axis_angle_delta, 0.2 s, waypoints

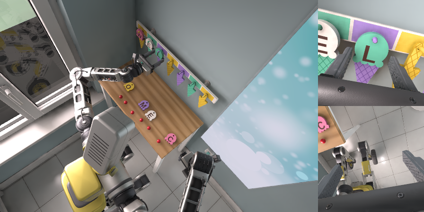R 330 -233 286, 0 0 -100, 0 -100 0, 110. L 546 349 277, 99 12 0, 12 -99 0, 67. Base. Camera 98 -226 1178, 29 32 -90, 84 -54 8

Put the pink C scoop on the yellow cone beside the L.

right position: 0.0 0.0 0.0
left position: -3.7 -2.3 -1.3; rotation: -0.16 0.99 -0.01 4.3
base: 0.0 0.0 0.0
